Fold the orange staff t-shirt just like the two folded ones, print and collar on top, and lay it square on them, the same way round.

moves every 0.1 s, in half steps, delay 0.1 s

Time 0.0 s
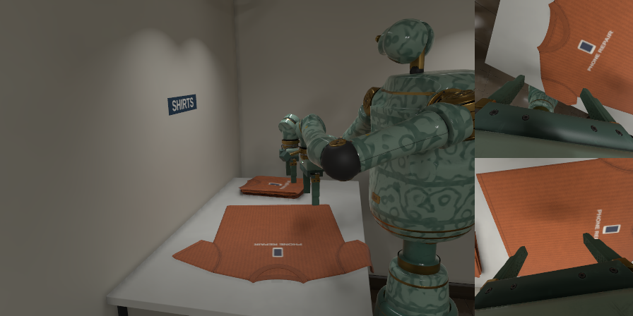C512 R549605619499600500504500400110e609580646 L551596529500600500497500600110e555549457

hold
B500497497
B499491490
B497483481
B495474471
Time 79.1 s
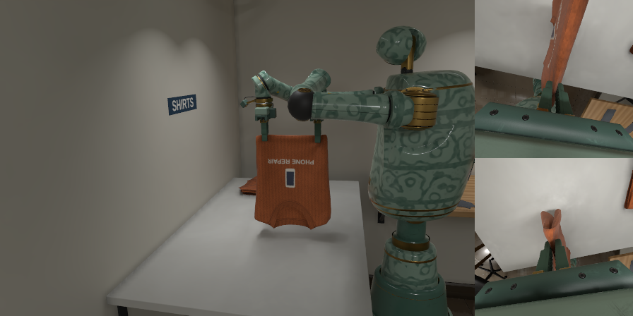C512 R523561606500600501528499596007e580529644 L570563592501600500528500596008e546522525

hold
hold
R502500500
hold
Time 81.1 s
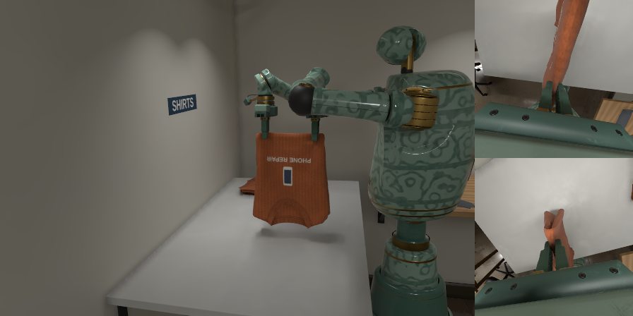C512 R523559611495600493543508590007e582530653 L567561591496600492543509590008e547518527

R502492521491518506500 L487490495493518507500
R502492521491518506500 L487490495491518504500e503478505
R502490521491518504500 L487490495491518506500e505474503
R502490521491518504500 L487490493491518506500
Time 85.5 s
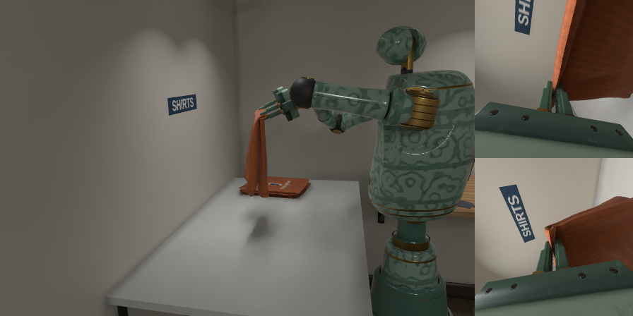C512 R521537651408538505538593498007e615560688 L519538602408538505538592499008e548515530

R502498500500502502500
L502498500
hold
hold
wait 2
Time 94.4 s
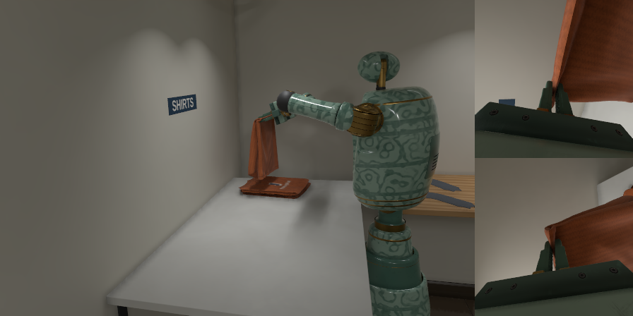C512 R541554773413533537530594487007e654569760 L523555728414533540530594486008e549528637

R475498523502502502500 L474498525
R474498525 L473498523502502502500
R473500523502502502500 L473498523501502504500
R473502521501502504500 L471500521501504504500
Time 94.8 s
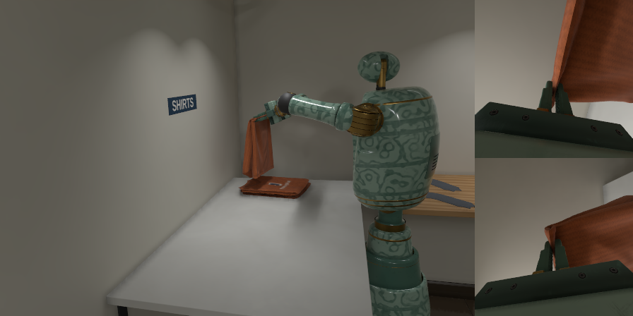C512 R535555779413532538529595488007e649568758 L517555733414532541528595486008e551530639

R472502519503502507500 L471502521501504504500
R468502516 L470502516503504505500e505504507
R469504514503502507500 L469504514505504507500
R469504514503502507500 L467504512505504507500
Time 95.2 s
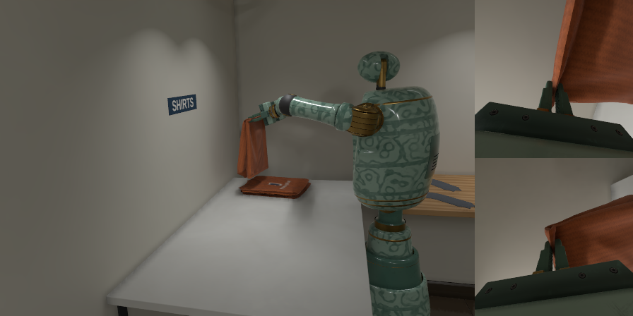C512 R528555783412528539525596489007e644567756 L510556737414528544525596487008e552532641

R469508512503502507500 L467506514503504507500
R467504512505502507500 L467504514503504507500
R469504514503504507500 L467504514503504507500
R469506512503502507500 L469506512503504505500
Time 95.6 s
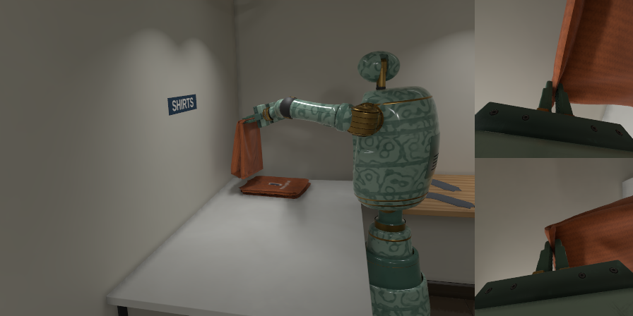C512 R520557786412523541521597490007e637566752 L502557741414523546520597489008e553535643

R471510510503502505500 L471510510503504505500
R478516510503502505500 L476514509503502505500
R482518509 L480518508503502505500
R484516507502500502500 L484516507
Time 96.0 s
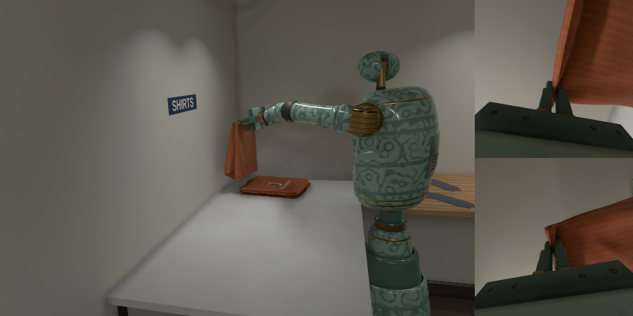C512 R515561788411520542518598492007e632566748 L496561743415520548517598490008e555539645

R487512505501500504500 L487514505502502502500
R489510504 L489512504502502502500
R491510504 L491508502
R493506503 L494504501
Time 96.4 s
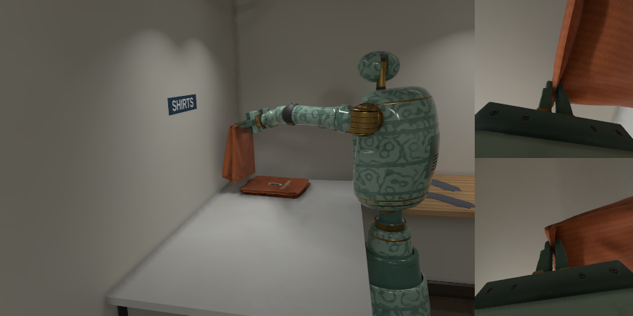C512 R512564789411518542516598492007e629565746 L493564744415518549516598491008e556542647

R498504502 L496504499500500502500
R500500500
hold
hold
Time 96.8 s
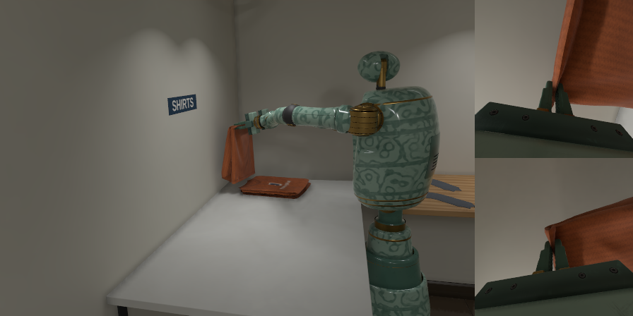C512 R511565790411518542516598492007e629564745 L492565744415518549515598491008e556543648

hold
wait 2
L500496498
hold
hold
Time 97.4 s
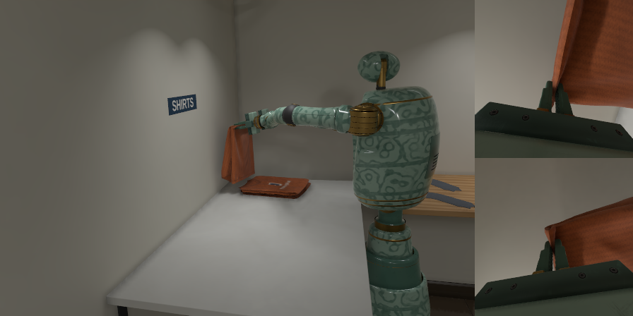C512 R511564790411518542516598492007e629564745 L492564744415518549515598491008e556543647

hold
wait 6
R505500497502500502500 L502502498
R507504497 L504504499502500500500
R508510500 L509508498
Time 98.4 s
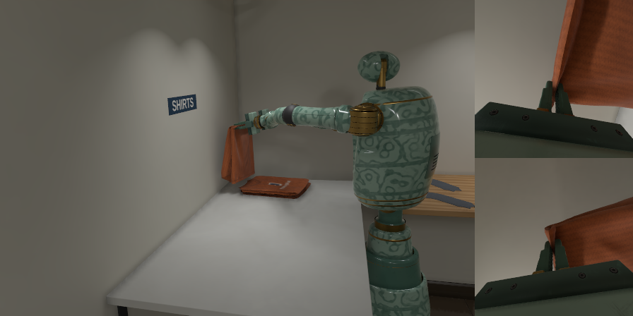C512 R512565789411517542516599493007e630566746 L493565744415518549515598491008e556543647

R511510498 L509512496
R513516497 L511516496
R515518495 L515520495502498502500
R520520494 L520522494e498504500
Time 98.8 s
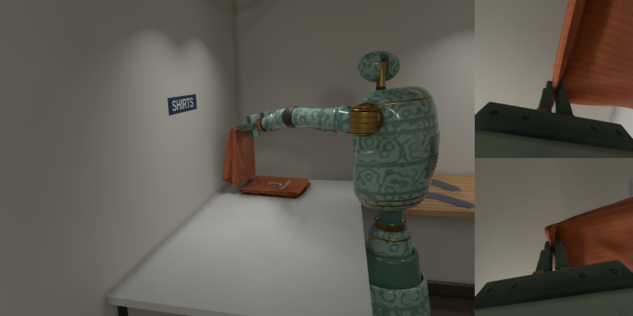C512 R514569789411517542515599493007e632570747 L495569744414517549515599492008e556545647

R524522491 L522524492500498500500
R527522489500498498500 L525522489498496498500
R529518490 L527520487
R527518487498498498500 L527520487498498498500
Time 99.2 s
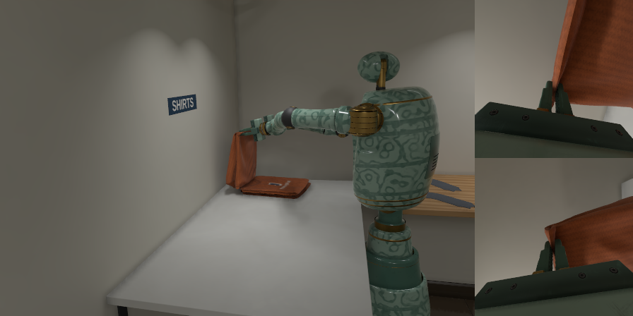C512 R520574787411518541517598493007e639576749 L500574742414518547516598492008e554546646

R527522487498498498500 L527522487498496498500
R527522487498498498500 L527520487498496498500
R527520489498498498500 L527520487498496498500
R527520489498498498500 L527520487498496498500
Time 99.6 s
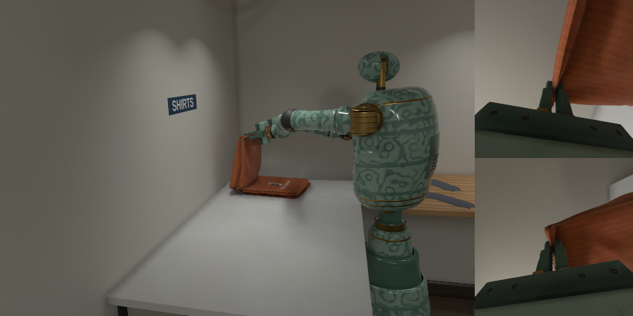C512 R525579784411521540519598492007e645580751 L506579739413521545518598491008e553548644

R527522487498498498500 L527522487
R525520489 L525522487500498498500
R525522489498500498500 L525522487499496496500
R525524489499500496500 L525524489e502508500
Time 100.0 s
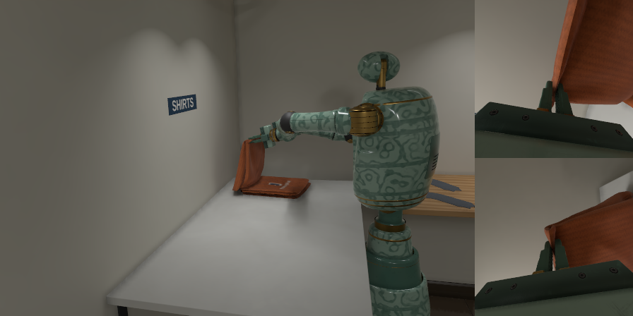C512 R531584782411523539521597491007e651584751 L512584737413523543521597491008e553551644

R525524489 L527524489498498498500e503508505
R525524489498498498500 L525524489498498498500
R525524489498498498500 L525524489498498498500
R525524489498500498500 L525524489498496498500
